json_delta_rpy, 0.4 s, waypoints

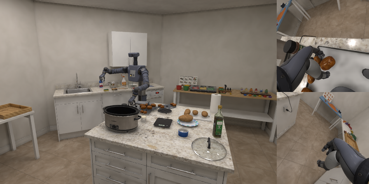R 520 -291 288, 0 -1 -100, 97 26 0, 22, tips 15 21 124, 15 73 126, 7 43 74, -10 40 66, -21 39 59. L 596 502 65, -22 9 -97, -89 39 24, 60, tips 15 -10 125, 24 -84 126, 6 -84 126, -10 -40 66, -21 -39 59. Base. Camera 1972 1981 715, -69 -69 -22, -71 71 0

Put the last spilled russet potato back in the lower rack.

{"right": {"thumb": {"thumb_x": -0.1, "thumb_y": 0.1, "thumb_z": 0.0}, "index": {"index_x": 0.0, "index_y": -0.2, "index_z": 0.0}, "middle": {"middle_x": 0.0, "middle_y": 0.1, "middle_z": 0.2}, "ring": {"ring_x": -0.1, "ring_y": -0.1, "ring_z": -0.1}, "little": {"little_x": -0.5, "little_y": -0.1, "little_z": -0.5}}, "left": {"position": {"x": 0.7, "y": 0.2, "z": -32.1}, "rotation": {"roll": 0.1, "pitch": -0.1, "yaw": 0.2}, "grip": 0.63, "thumb": {"thumb_x": 0.1, "thumb_y": -0.4, "thumb_z": 0.0}, "index": {"index_x": 0.0, "index_y": 0.2, "index_z": 0.0}, "middle": {"middle_x": 0.0, "middle_y": -0.2, "middle_z": 0.0}, "ring": {"ring_x": -0.1, "ring_y": 0.0, "ring_z": -0.7}, "little": {"little_x": 0.2, "little_y": 0.1, "little_z": 0.0}}}
